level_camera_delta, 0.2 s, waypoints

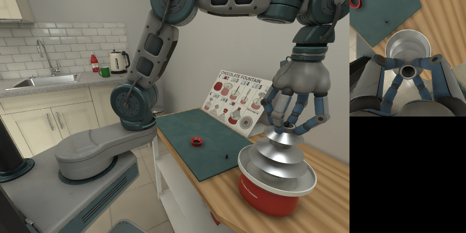R 287 210 371, 0 100 0, 56 0 -83, 41, tips 0 -29 157, 30 0 157, 0 31 157, -30 0 157. Base. Camera 468, -1 44 90, 100 3 0

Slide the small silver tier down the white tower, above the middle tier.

R500513500500500500485t500514494i478501490m500478491r523500490 B500500500
